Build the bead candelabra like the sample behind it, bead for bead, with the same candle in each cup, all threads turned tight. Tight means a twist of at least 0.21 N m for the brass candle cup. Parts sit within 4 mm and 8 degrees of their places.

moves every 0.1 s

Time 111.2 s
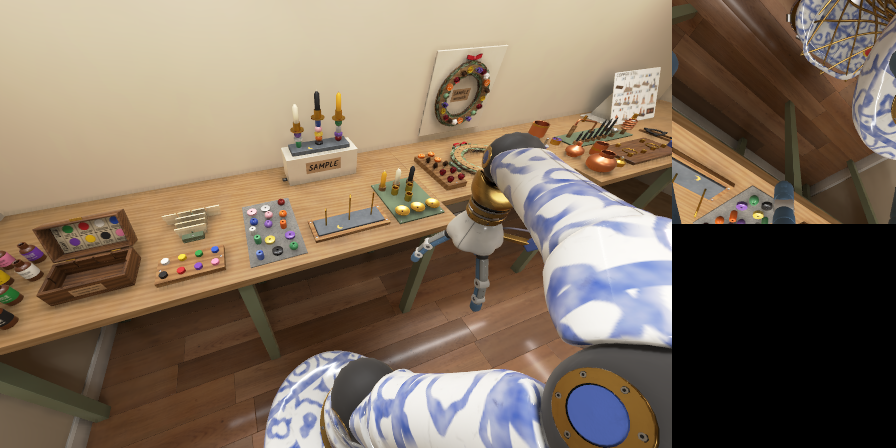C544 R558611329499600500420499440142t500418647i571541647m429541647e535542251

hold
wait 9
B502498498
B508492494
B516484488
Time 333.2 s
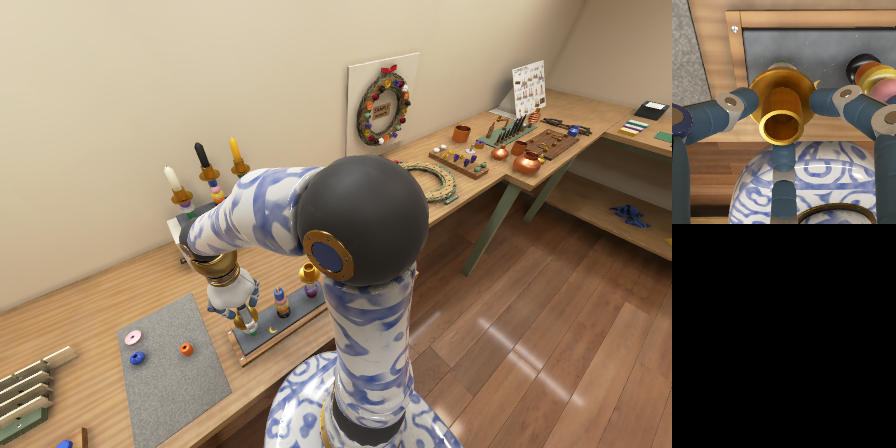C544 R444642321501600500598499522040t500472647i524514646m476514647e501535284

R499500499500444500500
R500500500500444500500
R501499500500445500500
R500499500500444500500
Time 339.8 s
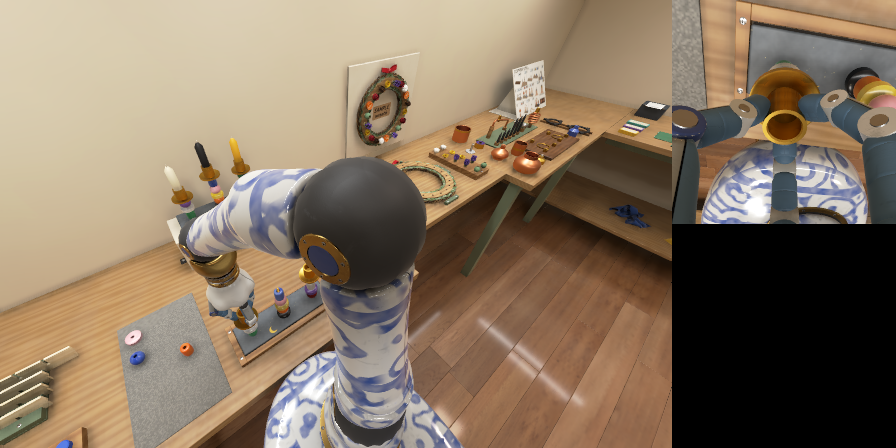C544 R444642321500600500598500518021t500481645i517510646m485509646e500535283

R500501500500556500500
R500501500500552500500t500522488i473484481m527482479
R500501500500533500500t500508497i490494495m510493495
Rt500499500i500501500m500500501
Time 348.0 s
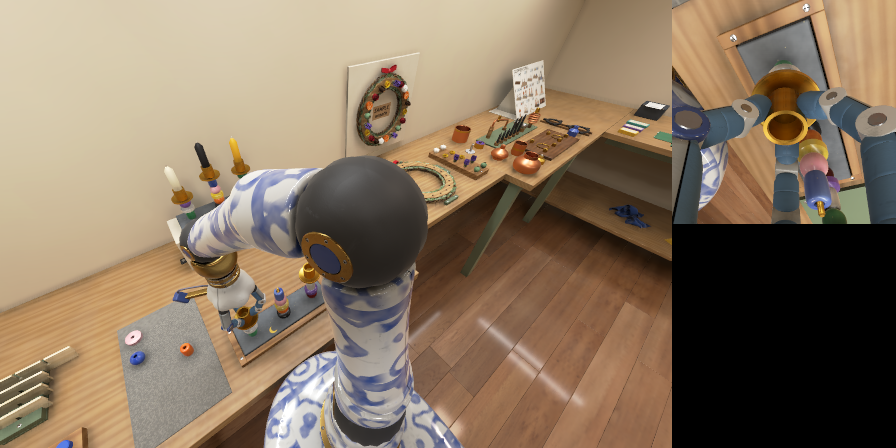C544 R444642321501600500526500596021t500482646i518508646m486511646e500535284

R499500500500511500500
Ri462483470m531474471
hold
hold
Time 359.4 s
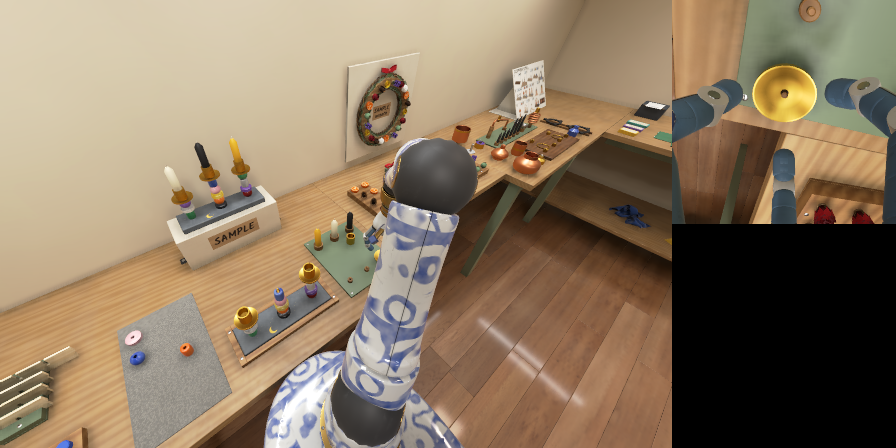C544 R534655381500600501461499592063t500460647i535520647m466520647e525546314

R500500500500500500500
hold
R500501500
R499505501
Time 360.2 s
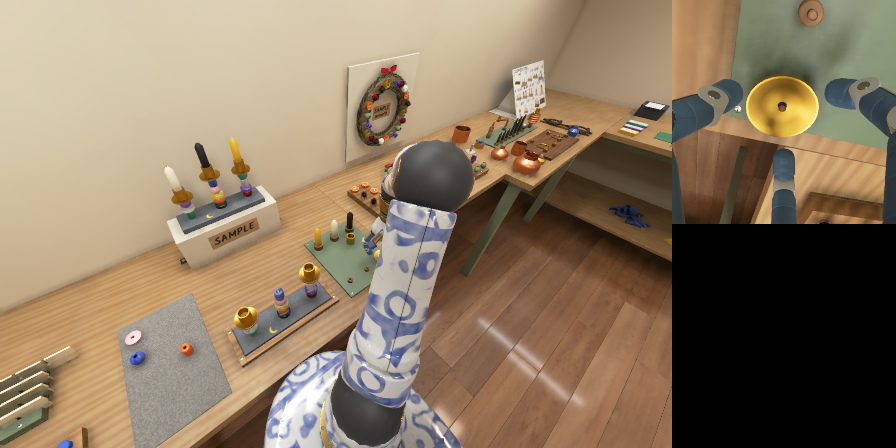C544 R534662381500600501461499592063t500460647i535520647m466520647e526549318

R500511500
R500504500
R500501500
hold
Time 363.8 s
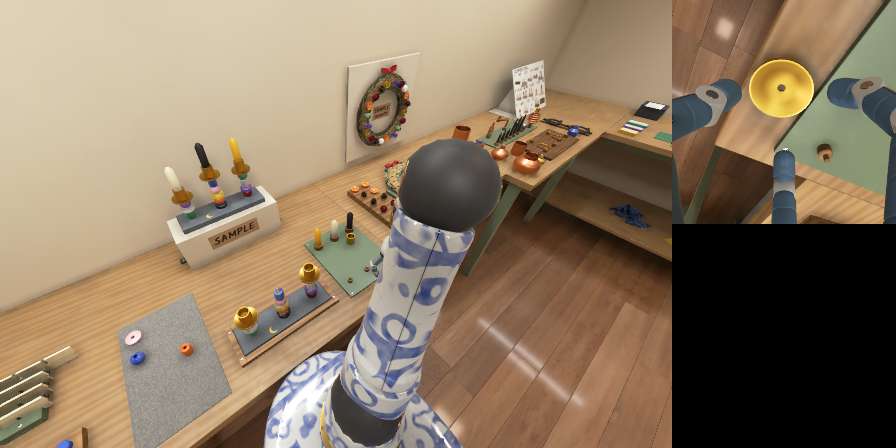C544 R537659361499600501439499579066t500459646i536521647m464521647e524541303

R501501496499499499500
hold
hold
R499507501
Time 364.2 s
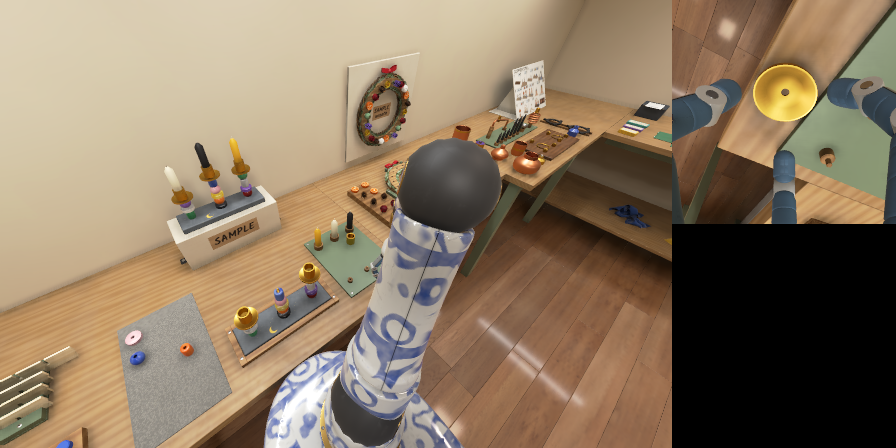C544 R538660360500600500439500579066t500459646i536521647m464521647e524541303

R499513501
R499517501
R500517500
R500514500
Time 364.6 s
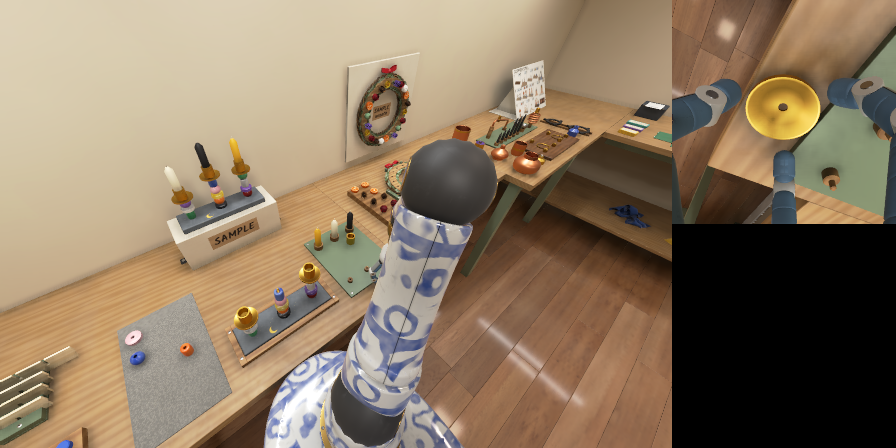C544 R537666361500600500439500579066t500459646i536521647m464521647e526543307

R500510500
hold
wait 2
Rt500505500i495497500m504497500
Ri492495500
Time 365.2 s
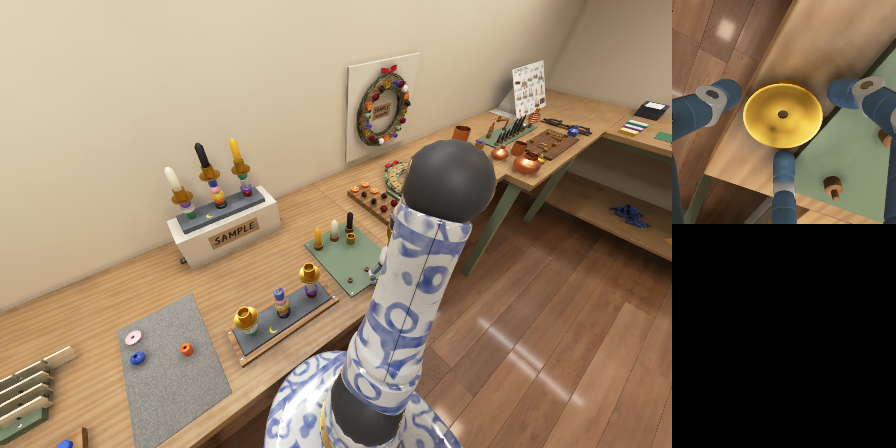C544 R537668361500600500439500579066t500459646i536521646m464521647e527544309

Rt500505500i496498500m504497500
Rt500505500i496498500m505498500
Rt500504500i497498500m505498500
Rt500506499i492496498m508496498
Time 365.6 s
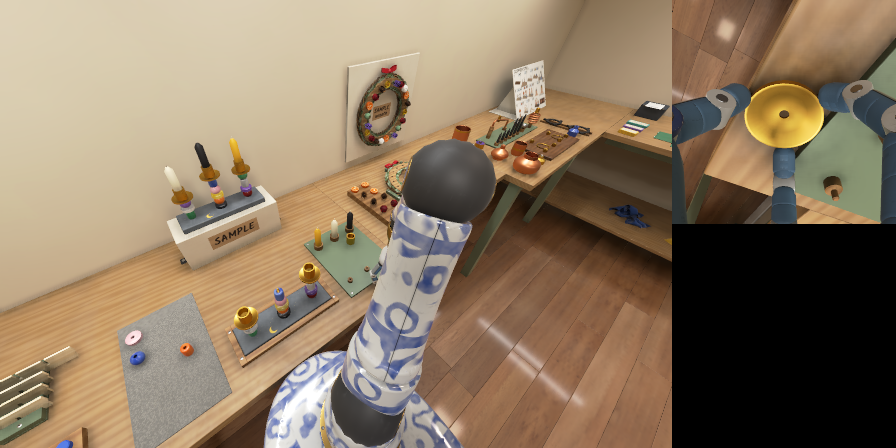C544 R537668361500600500439500579054t500466647i530517646m469518647e527544309

Rt500517494i478487491m522487491
Rt500527488i466481481m534480481
Rt500525489i470482483m531482483
Rt500522491i473484486m527484486
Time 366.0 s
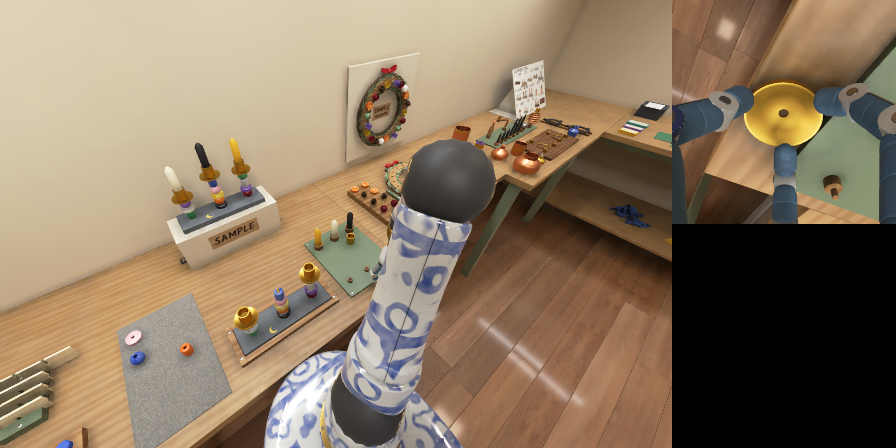C544 R537668361500600500439500579047t500468646i526516645m473517645e526544309

Rt500519493i477485489m523485489
Rt500513496i482488492m518489492
Rt500511497i485490494m515491494
R500503500t500508498i488492496m512493496
R500501500t500506498i491493496m510494496
R500498500t500504499i493495498m507496498
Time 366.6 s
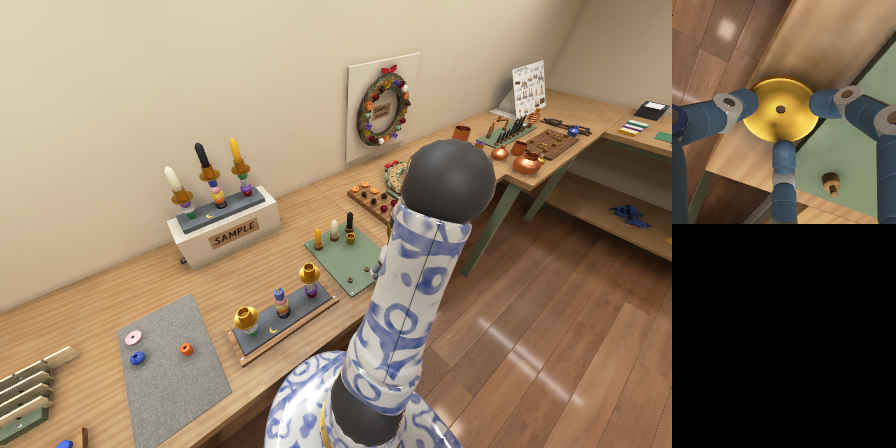C544 R537667361500600500439500579040t500472645i523514645m475514645e526544308

R500496500t500502499i496497498m504497498
R500496500t500501500i497498499m503498499
Rt500496500i503501500m497502500
Rt500490501i510505501m491506501
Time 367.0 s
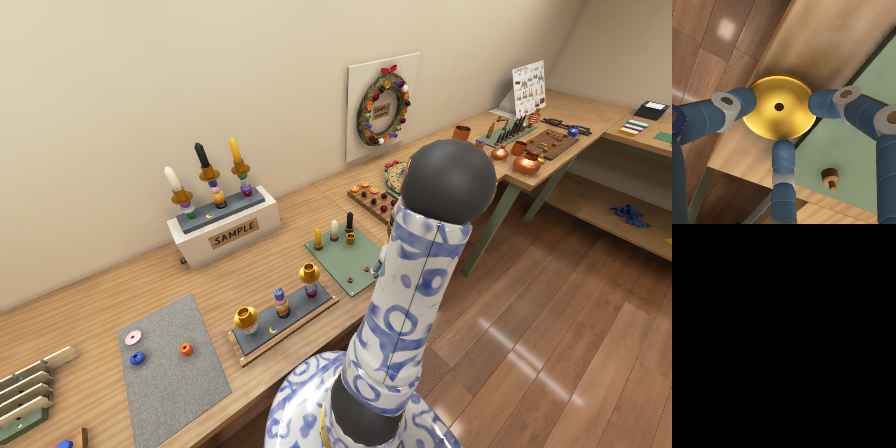C544 R537666361500600500439500579043t500469645i524514645m475514645e526543307

Rt500489501i512507502m489507502
hold
Ri505503501
hold
Ri501500500
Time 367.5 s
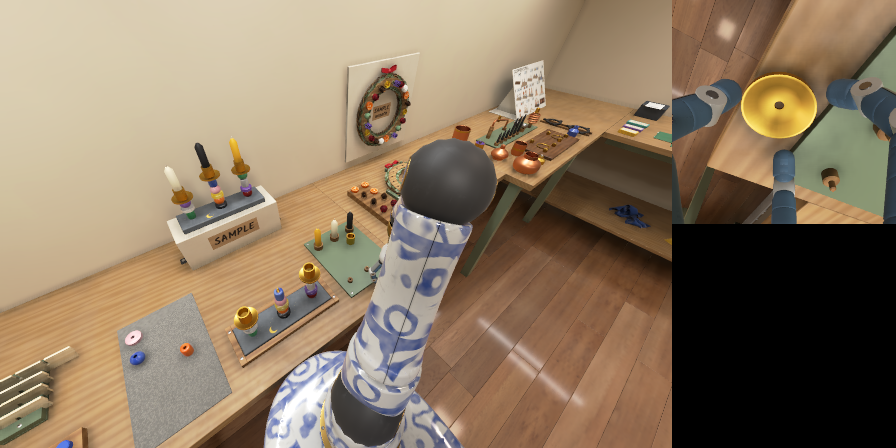C544 R537666361500600500439500579065t500459646i535520647m465520647e526543307

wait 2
R501501498
R501502497
R501504498
R500505499
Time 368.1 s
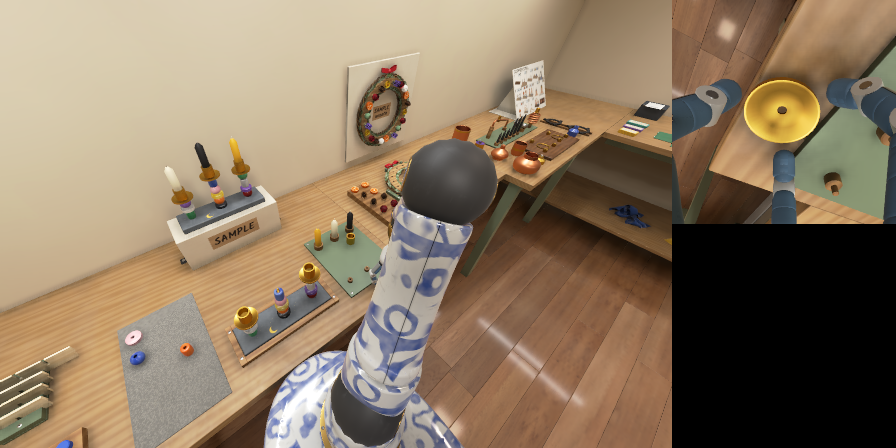C544 R538667360500600500439500579065t500459646i535520647m465520647e526543308

R500505500
R500505500
hold
hold
R500501501500500500500
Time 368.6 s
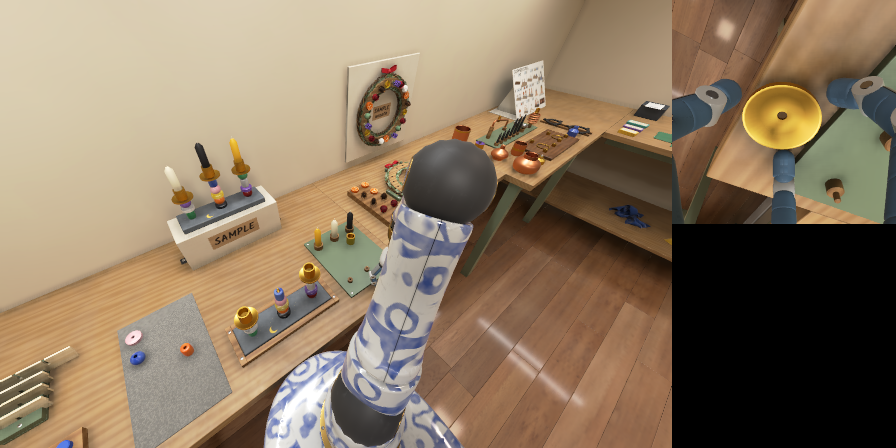C544 R538669360500600500439500579065t500459646i536520646m465520646e527544309

Rt500502500i498499500m502499500
R500500501t500504500i496498500m504498500
Rt500504500m504498500
Rt500504500i496498500m504498500
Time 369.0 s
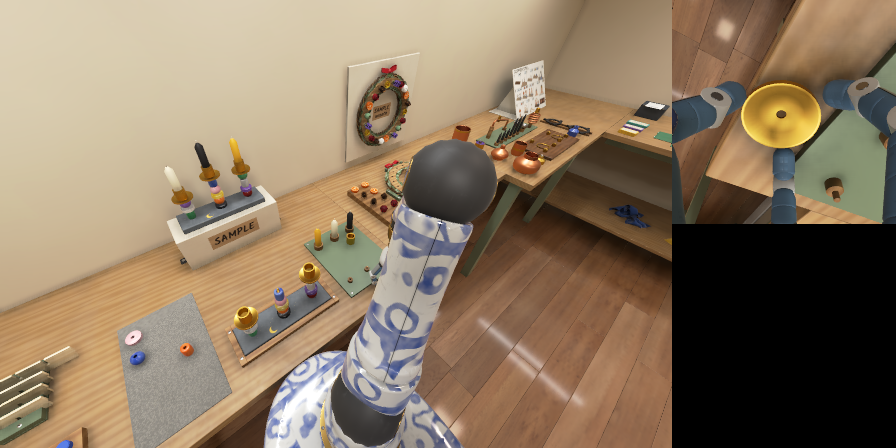C544 R538669360500600501439499579059t500463646i533519646m468518646e527544309

Rt500504500i496498500m504498500
Rt500504500i496498500m504498500
Rt500504500i496498500m504498500
Rt500499500i496498500m499500500
Rt500502499i497499499m503498499
Rt500506498i493496498m508495497
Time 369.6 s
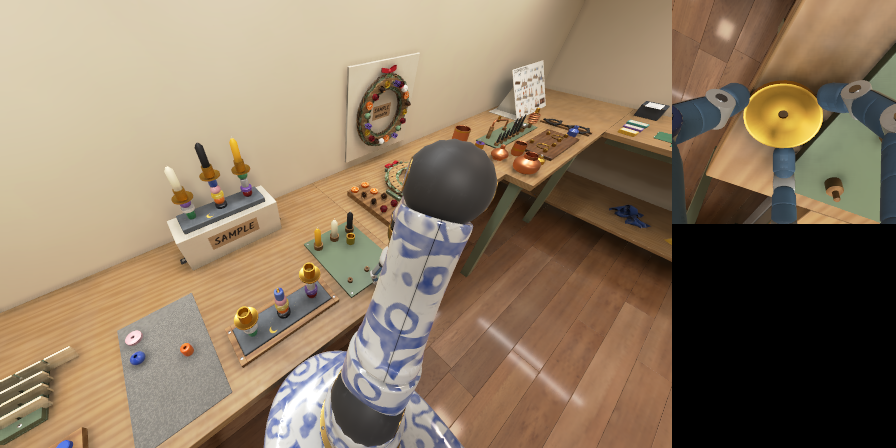C544 R538669360500600500439500579052t500466646i529517646m470517647e527544309

Rt500508498i493496498m510495497
hold
Rm508495498
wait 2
R500498500
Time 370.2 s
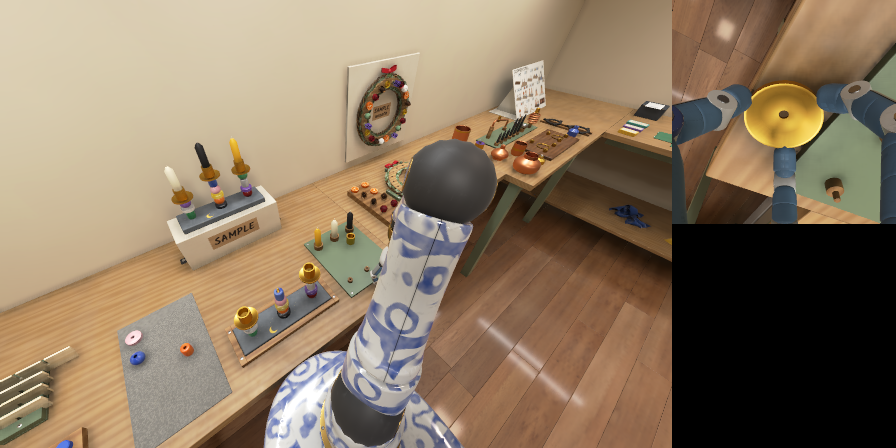C544 R538669360500600500439500579051t500467646i529517646m471517646e527544309

R500496500
R500493500
R500492500
R500495500
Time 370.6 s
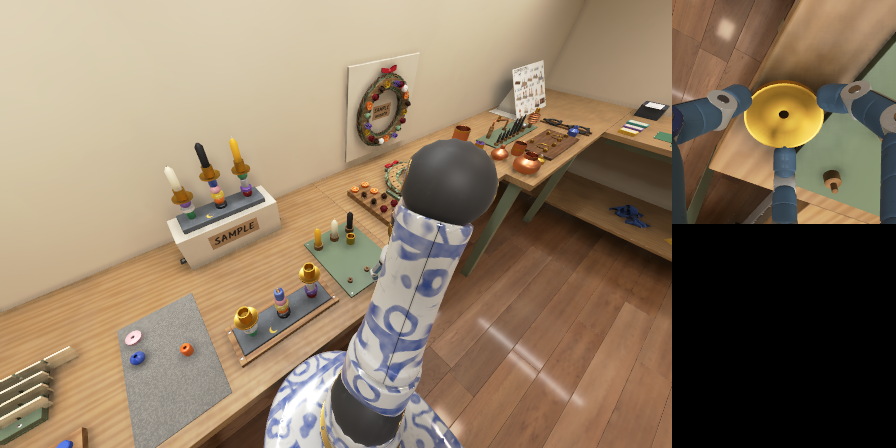C544 R538666360500600501439500579051t500467646i529517646m471517646e526543307

hold
hold
R500493500
R500487500
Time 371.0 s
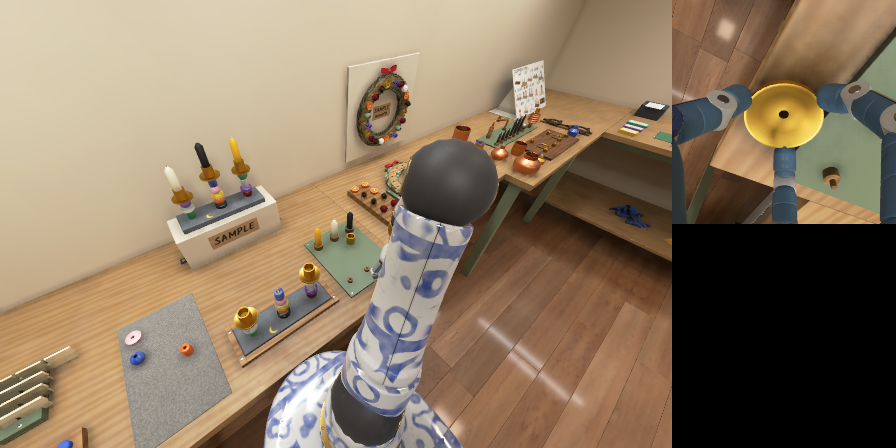C544 R537666360500600500439500579051t500467646i529517646m471517646e525542306

R499483499i493495498m507494498
R497481499500499500500
R490480497500496500500
R481479493500492500500
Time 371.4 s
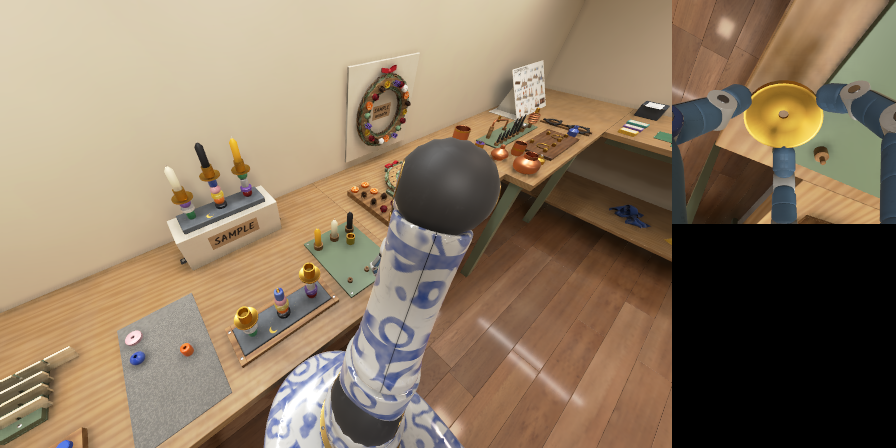C544 R535657359500600501437499578051t500467646i529516646m471517646e522540300

R470476489500488500500
R461474487500485500500
R456473485499483500500
R456474485499483501500
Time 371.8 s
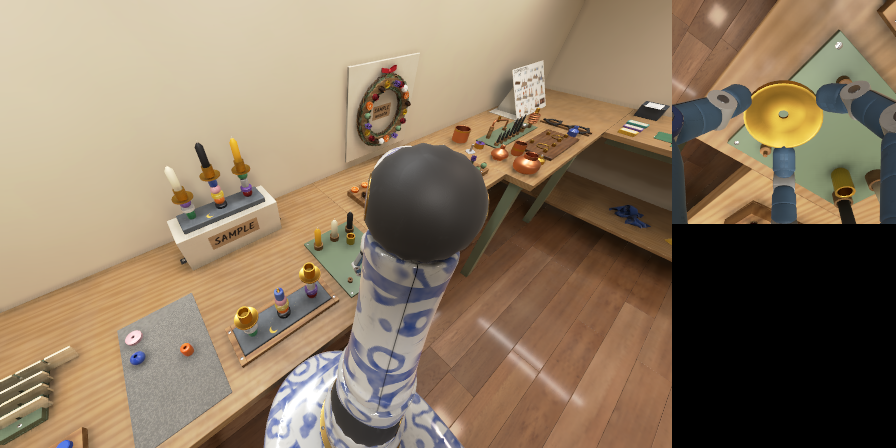C544 R520646354501600501422500563051t500467646i529516646m471517646e512535288

R456473485499483501500
R456473485499483501500
R457474486499483501500
R456474486500483501500
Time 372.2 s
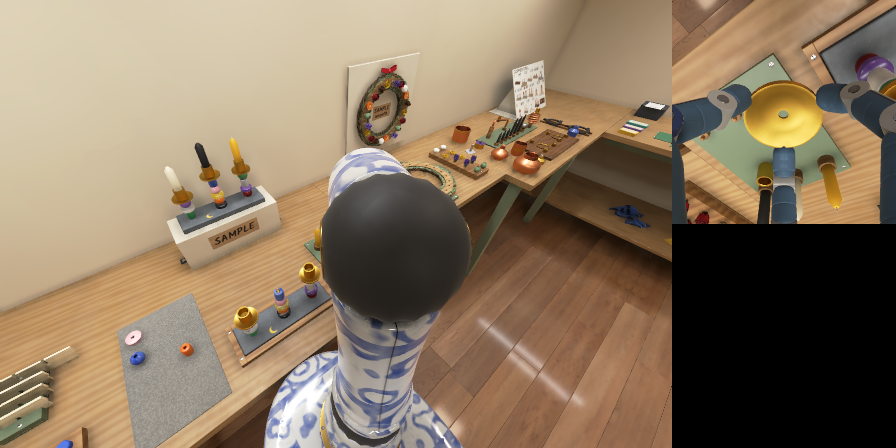C544 R501635348500600501409500541051t500467646i529516646m471517646e504534275

R455475485500483501500
R453478484499482500500e489502481
R453481484499483500500
R451483484499483501500
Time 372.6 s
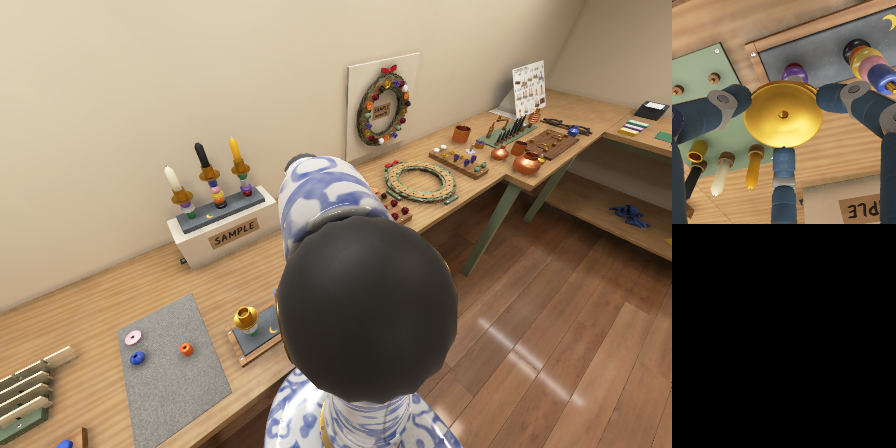C544 R482625341501600501401501517051t500467646i529516646m471517646e500535266

R452484484499483502500
R456485486500483501500
R465488489500486501500
R477493493499490501500
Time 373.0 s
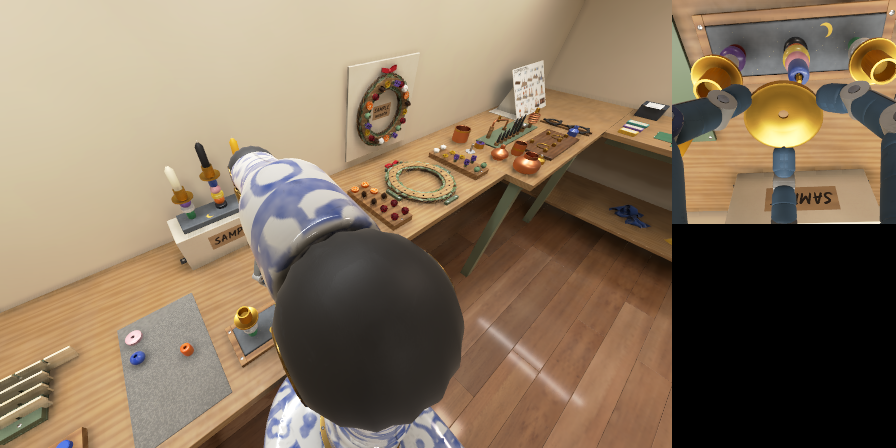C544 R465619335500600501400500495051t500467646i529516646m471517646e500535265

R489497497499494501500
hold
hold
hold
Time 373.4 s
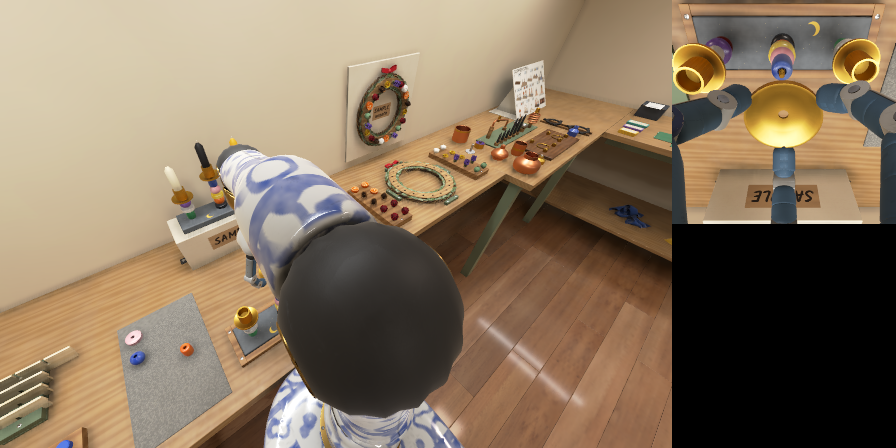C544 R461618334500600500401500488051t500467646i529516646m471517646e500535266

R501506500
R501514500
R501522500
R502526500
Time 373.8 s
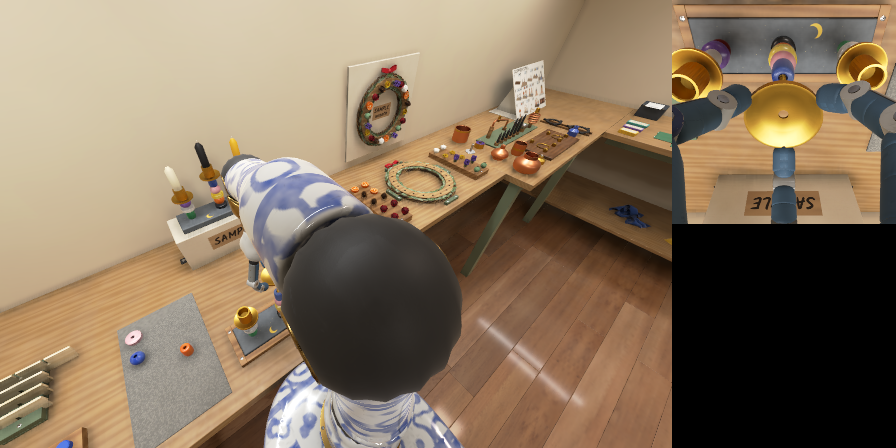C544 R461624334500600500401500488051t500467646i529516646m471517646e501535268

R502525500
R501522499
R500516499
R500511500
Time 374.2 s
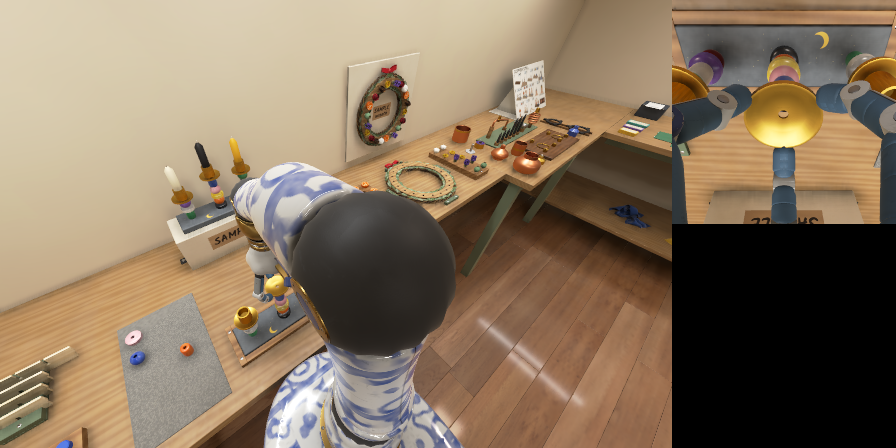C544 R462633334500600500401500488051t500467646i529516646m471517646e501534273

R500508500
R500507500
hold
hold
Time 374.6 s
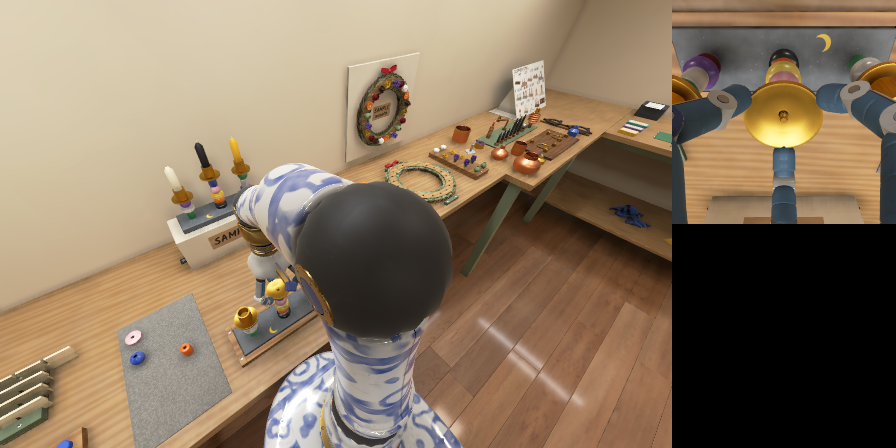C544 R462636334499600500401499488051t500467646i529516646m471517646e502534275

hold
Rt500503499i497497499m503497499
Rt500499500i499500500m501500500
Ri501501500m499500500
Rt500499500i502501500m499501500
Rt500498500i502501500m498501500
Rt500497500i503501500m498501500
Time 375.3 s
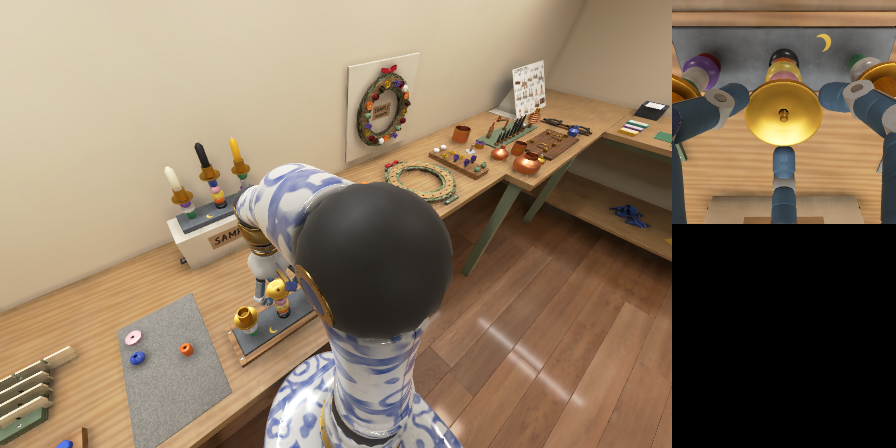C544 R462636334499600500401499488055t500465646i531517646m469518647e501534274

Rt500496500i503502500m497502500
Ri503502500m497502500
Rt500498500
hold
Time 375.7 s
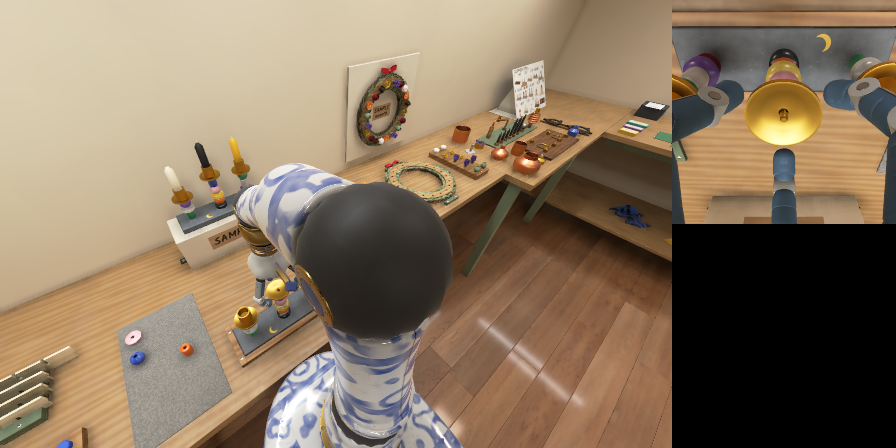C544 R462636334499600500401499488062t500461646i534519646m466520647e502534274

R500496501
R500489501
R502483503t500505500i495498500m505497500
R506478507t500511500i491495500m510494500
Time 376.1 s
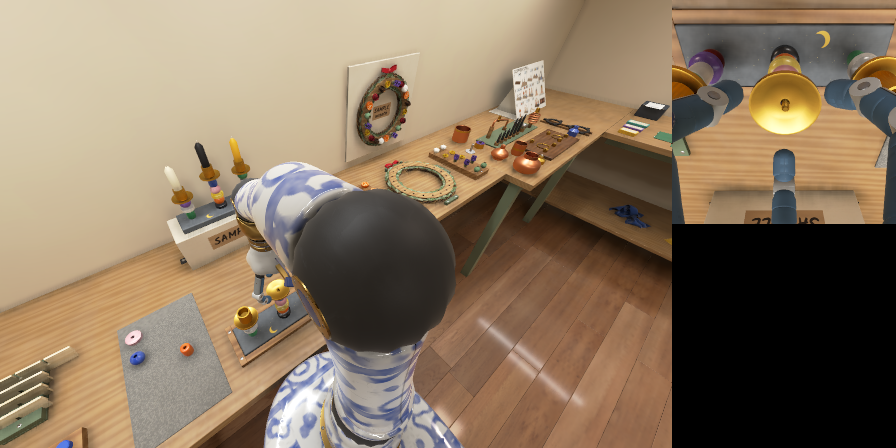C544 R462633334499600500401499488063t500461646i534520646m466520647e501534272

R513482517t500511500i490494500m510494500
R521492530t500503499i495497499m505497499
R527500540500499500500t500513495i483490493m517490493
R529501542t500503500i498499500m502499500
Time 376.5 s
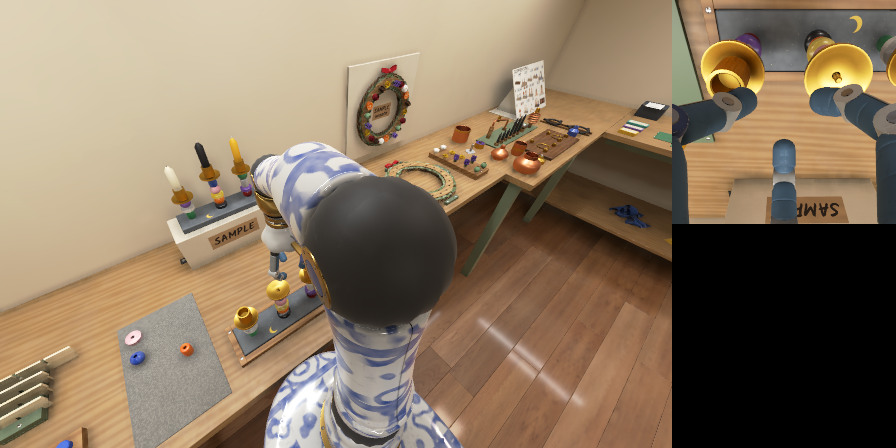C544 R470627346499600500401499487037t500473645i522513645m478513645e503534278

R530501542t500508498i490494497m510494496
R530501542501499499500t500495503i505503503m494503503
R529504542t500497502e516506535
R528508541
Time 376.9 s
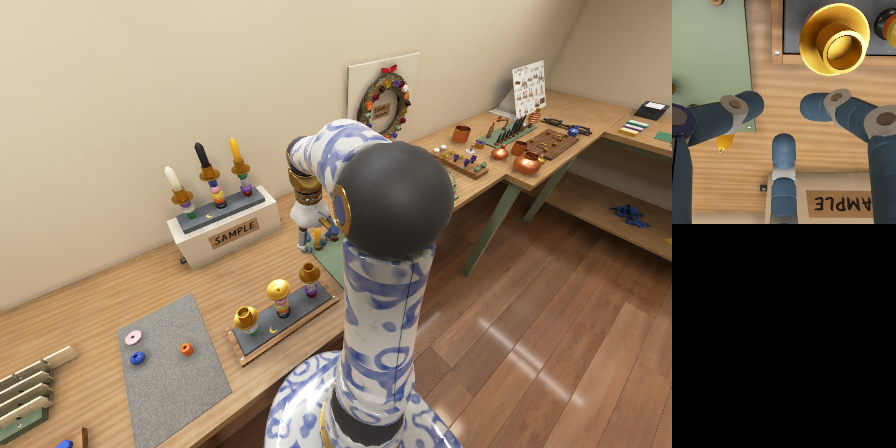C544 R483628364499600500401499486032t500474646i520512645m480512645e509536293

R528512541
R528514541
R528514540501499500500
R528514540
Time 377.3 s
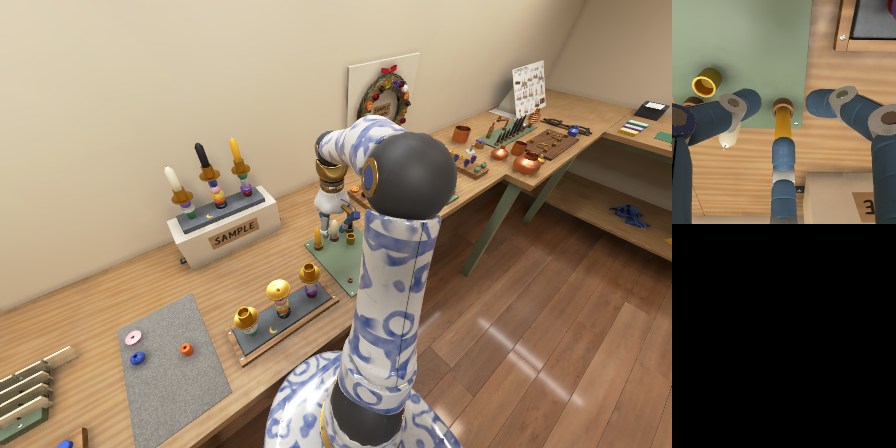C544 R495634381499600499401499485036t500474647i522513646m477513646e516542309

R527514539
R526514538501499499500
R522512533
R515508523
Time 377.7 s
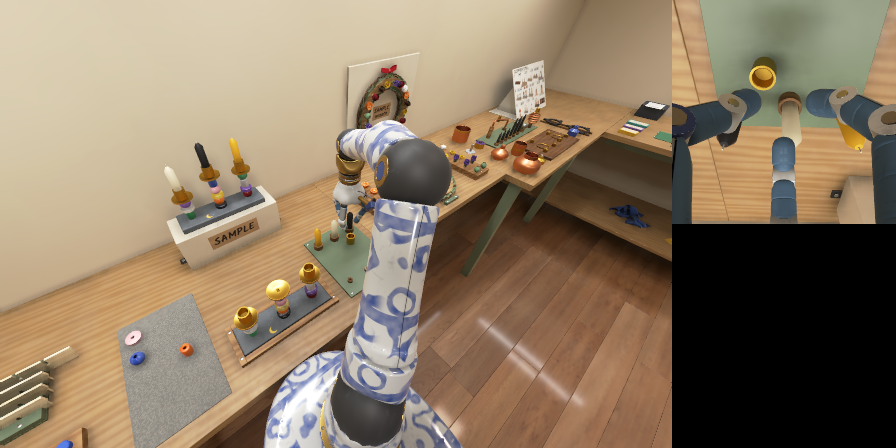C544 R506639397500600499401499484036t500474647i522513646m477513646e521550322

R508504513
R503501505
hold
hold
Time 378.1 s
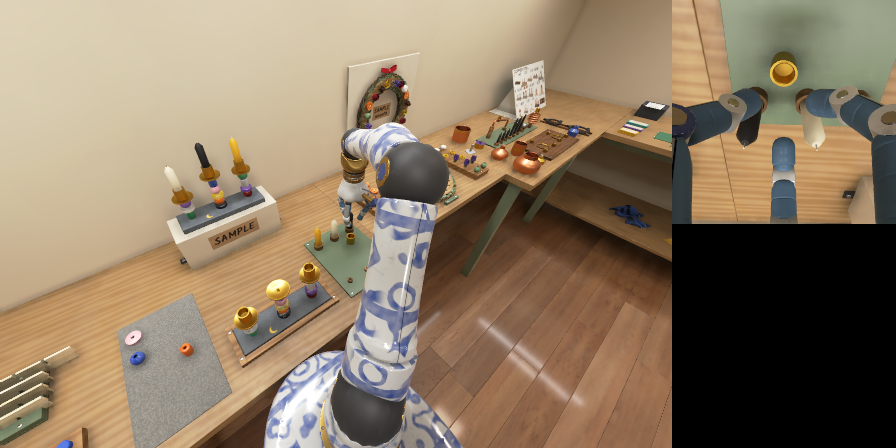C544 R509641401500600500401500484036t500474647i522513646m477513646e522553325

hold
R500507500
R500516499
R499526499
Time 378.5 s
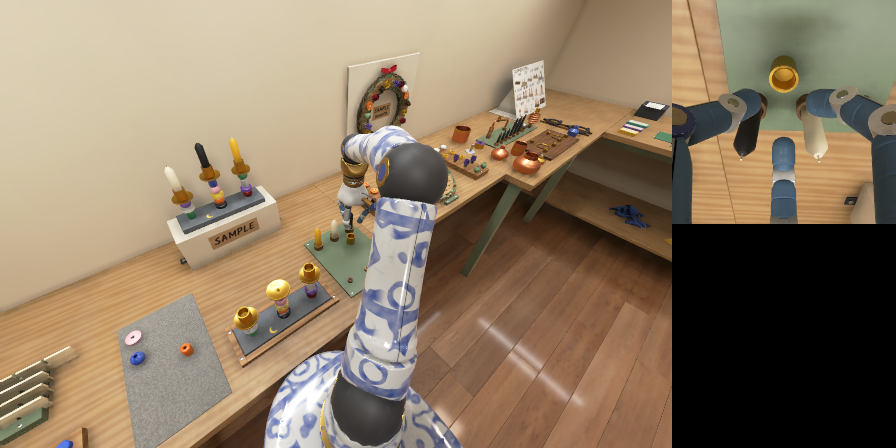C544 R509644401500600500401500484036t500474647i522513646m477513646e522553326

R499531499
R499533499
R500532499
R500524500
